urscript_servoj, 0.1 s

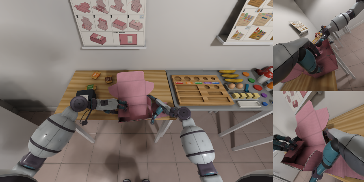R joints 5 17 -5 102 84 -57 -2, 511 -66 19, -17 90 -40, 98 20 4, 119, tips 21 -45 130, 30 159 131, 6 151 140. L joints 9 37 -15 117 84 -58 -62, 476 106 73, 19 -41 -89, -17 88 -44, 45, tips 21 -25 153, 30 -90 155, 6 -91 155. Torso joints 546. Base. Head 0 52. Camera 133 0 718, 62 0 -79, 0 -100 0
servoj([0.0788, 0.2905, -0.0786, 1.7757, 1.4588, -0.9957, -0.0277]) # right
rq_move(0) # right
set_thumb([0.021, -0.045, 0.130]) # right
set_index([0.030, 0.159, 0.131]) # right
set_middle([0.006, 0.151, 0.140]) # right
servoj([0.1608, 0.6470, -0.2678, 2.0490, 1.4656, -1.0064, -1.0826]) # left
rq_move(158) # left
set_thumb([0.021, -0.025, 0.153]) # left
set_index([0.030, -0.090, 0.155]) # left
set_middle([0.006, -0.091, 0.155]) # left
set_torso([0.546])
set_base([0.000, 0.000, 0.0000])
set_head([0.0005, 0.9074])

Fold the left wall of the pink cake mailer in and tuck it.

servoj([0.0795, 0.2878, -0.0685, 1.7814, 1.4497, -1.0081, -0.0147]) # right
set_thumb([0.021, -0.044, 0.130]) # right
set_index([0.030, 0.159, 0.130]) # right
set_middle([0.006, 0.140, 0.148]) # right
servoj([0.1648, 0.6574, -0.2618, 2.0585, 1.4684, -1.0136, -1.0670]) # left
rq_move(161) # left
set_thumb([0.022, -0.025, 0.153]) # left
set_index([0.031, -0.090, 0.155]) # left
set_middle([0.005, -0.090, 0.154]) # left
set_base([0.000, 0.000, -0.0001])
set_head([-0.0016, 0.9075])
